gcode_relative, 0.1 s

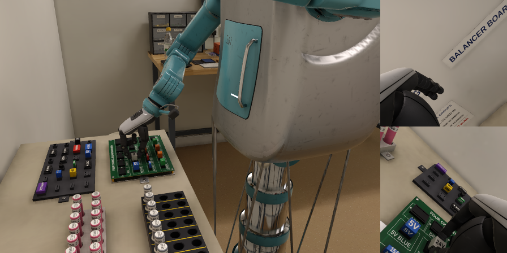R 348 -172 43, 2 0 -100, 100 -3 2, 3, tips 15 35 124, 16 60 125, 7 45 63. L 516 -36 506, 0 0 -100, -100 0 0, 96, tips 15 12 123, 21 -106 124, 4 -106 125. Base. Camera 397 654 476, -23 -89 -39, -97 25 0

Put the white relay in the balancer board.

T1 G91 G1 X0.0 Y0.0 Z0.0 A0.5 B-0.1 C0.0 S0.0
T1 M100 (thumb) 2.1 13.0 -9.1
T1 M100 (index) 3.0 -12.0 -9.0
